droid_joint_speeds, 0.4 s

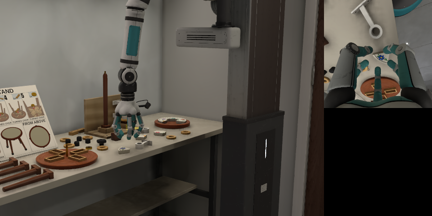R joints -59 69 104 -3 7 -50, 289 372 822, 1 0 -100, -37 93 -1, 52, tips 0 -34 147, 32 -10 146, 20 28 147, -20 27 146, -32 -11 147. Torso joints 912. Camera -1083 1571 1260, 69 -70 -17, -71 -70 1

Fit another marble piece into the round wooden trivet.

[-0.11, 0.20, -0.29, 0.07, 0.11, 0.11, 0.67, 0.000, 0.000, 0.000, 0.000, 0.000, 0.000, 0.000, 0.000, 0.000, 0.000, 0.000, 0.000, 0.000, 0.000, 0.000, 0.000]
